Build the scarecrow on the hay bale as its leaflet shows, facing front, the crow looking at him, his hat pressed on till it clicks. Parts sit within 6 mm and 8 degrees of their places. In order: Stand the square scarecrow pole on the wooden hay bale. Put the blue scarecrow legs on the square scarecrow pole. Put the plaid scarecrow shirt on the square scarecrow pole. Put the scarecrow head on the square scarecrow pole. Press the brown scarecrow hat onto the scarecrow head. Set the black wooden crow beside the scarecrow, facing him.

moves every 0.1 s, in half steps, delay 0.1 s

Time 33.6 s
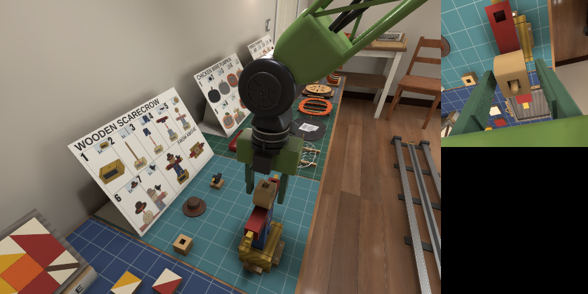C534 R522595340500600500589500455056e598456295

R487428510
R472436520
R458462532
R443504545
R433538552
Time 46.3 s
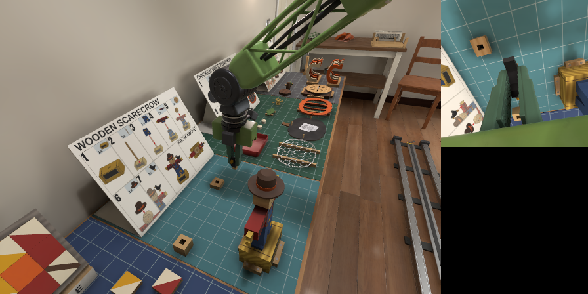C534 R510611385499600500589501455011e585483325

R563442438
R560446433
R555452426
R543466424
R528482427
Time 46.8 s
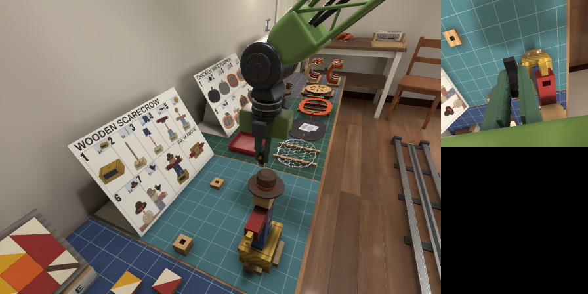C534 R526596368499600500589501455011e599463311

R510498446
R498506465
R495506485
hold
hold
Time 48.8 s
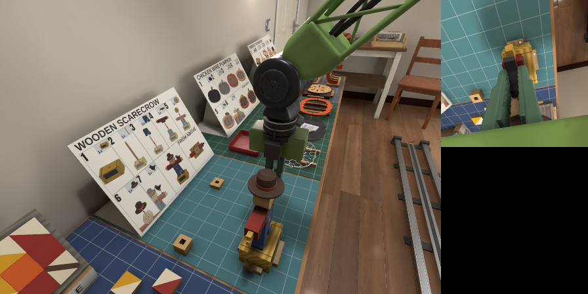C534 R529601355500600500589500455020e599460306

hold
hold
hold
hold
R500490500
R500474500
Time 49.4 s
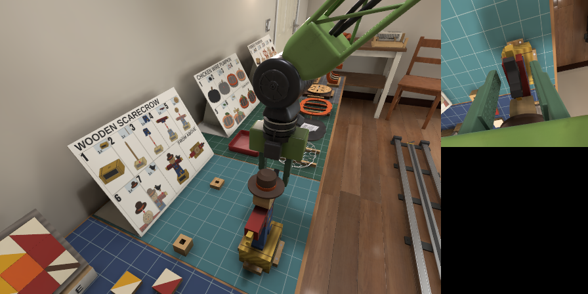C534 R529600355500600500589500455043e599459305

R504448510
R512428525
R522422541
R526428550
R522448546
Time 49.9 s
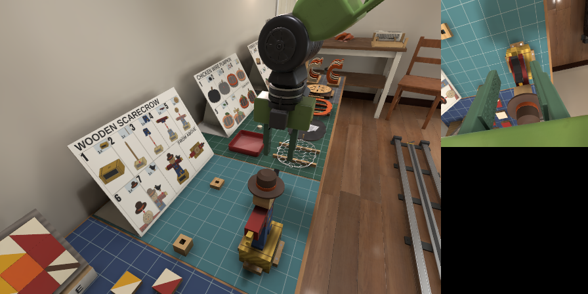C534 R532584361500600500589500455043e606455304

R516466532
R510484515
hold
hold
hold
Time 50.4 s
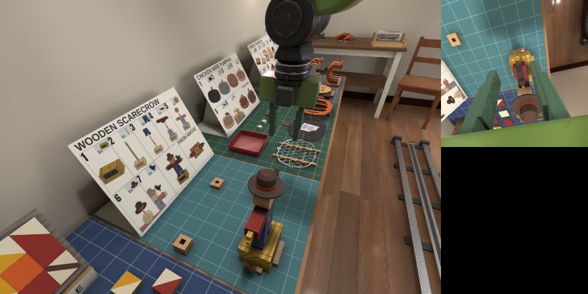C534 R535578367500600500589500455043e611453306

hold
hold
hold
hold
hold
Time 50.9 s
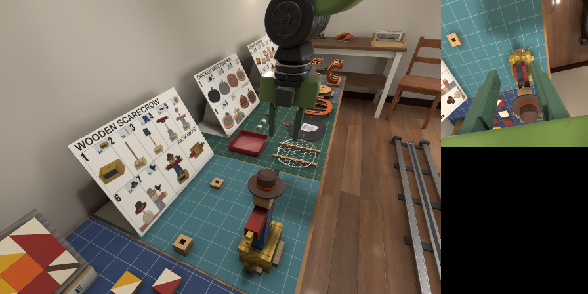C534 R535578367500600500589500455043e611453306

hold
hold
hold
hold
hold
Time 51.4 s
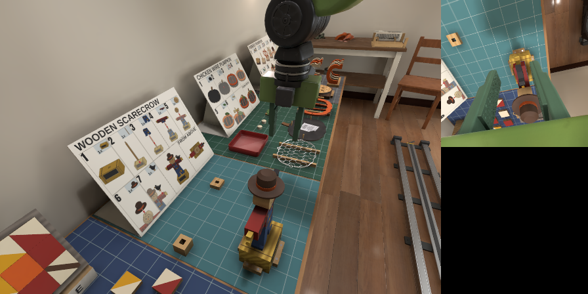C534 R535578367500600500589500455043e611453306

done
